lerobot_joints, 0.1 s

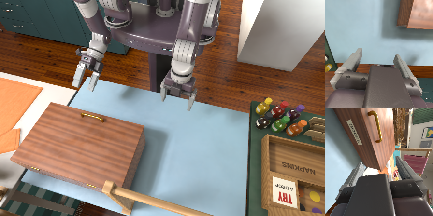R joints 6 -1 73 119 1 -69 -90, 390 -226 1012, 85 -10 -52, 52 -6 85, 94. L joints -4 -4 46 105 0 26 -4, 384 168 1050, 12 -1 -99, -13 -99 -1, 94. Torso joints 803. Base. Camera 809 225 1657, -53 -14 -84, -27 96 1
{"right_j1.pos": 5.6, "right_j2.pos": -1.5, "right_j3.pos": 73.3, "right_j4.pos": 118.9, "right_j5.pos": 1.3, "right_j6.pos": -69.2, "right_j7.pos": -89.8, "right_grip.pos": 100, "left_j1.pos": -3.6, "left_j2.pos": -3.8, "left_j3.pos": 45.7, "left_j4.pos": 105.1, "left_j5.pos": 0.3, "left_j6.pos": 26.3, "left_j7.pos": -4.4, "left_grip.pos": 100, "t1.pos": 803.2, "forward.pos": 0.0, "left.pos": 0.0, "turn_left.pos": 0.0}

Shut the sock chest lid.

{"done": true}
